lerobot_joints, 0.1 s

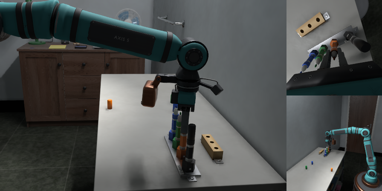R joints 14 12 91 0 77 -167, 754 -177 110, 0 1 -100, -46 -89 -1, 22. Camera 379 -904 478, 30 90 -32, 95 -30 3
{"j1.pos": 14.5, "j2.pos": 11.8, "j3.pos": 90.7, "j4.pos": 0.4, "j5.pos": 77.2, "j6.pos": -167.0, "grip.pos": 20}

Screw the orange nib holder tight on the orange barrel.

{"j1.pos": 14.5, "j2.pos": 11.9, "j3.pos": 91.0, "j4.pos": 0.4, "j5.pos": 76.9, "j6.pos": -165.6, "grip.pos": 14}
